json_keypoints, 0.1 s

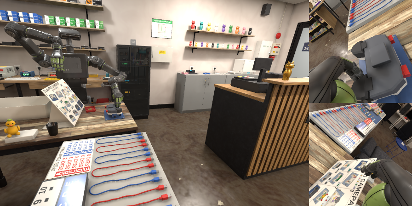R 424 -45 1106, 0 0 -100, 100 0 0, 96, tips 15 -12 123, 21 106 124, 4 106 125, -13 107 122, -28 104 102. L 528 340 803, 1 -1 -100, -97 -22 -1, 37, tips 14 -19 124, 23 -71 125, 7 -71 125, -10 -43 56, -22 -41 51. Base. Camera 1749 126 1244, -85 41 -32, 42 91 4
{"right": {"points": [424.1, -44.5, 1226.4, 365.9, -44.8, 1106.4, 481.9, -44.8, 1106.3], "thumb": [15.0, -12.1, 123.1], "index": [21.1, 105.7, 124.2], "middle": [4.0, 106.3, 125.3], "ring": [-12.5, 106.7, 121.6], "little": [-28.2, 104.4, 102.2]}, "left": {"points": [526.6, 340.4, 922.7, 500.4, 333.2, 802.3, 556.1, 345.9, 803.0], "thumb": [14.1, -19.1, 124.0], "index": [23.2, -71.3, 125.4], "middle": [6.8, -71.1, 124.6], "ring": [-10.2, -42.7, 56.1], "little": [-21.8, -41.4, 50.7]}, "base": [0.0, 0.0, 0.000]}

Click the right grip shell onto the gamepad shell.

{"right": {"points": [425.2, -44.1, 1226.2, 367.0, -44.4, 1106.3, 483.0, -44.4, 1106.1]}, "left": {"points": [526.1, 340.5, 926.1, 506.9, 334.9, 805.9, 547.9, 344.2, 806.3], "thumb": [18.6, -56.1, 112.0], "index": [21.3, -52.3, 119.9], "middle": [5.8, -54.1, 119.1], "ring": [-10.6, -42.1, 55.8], "little": [-21.4, -41.4, 50.6]}}
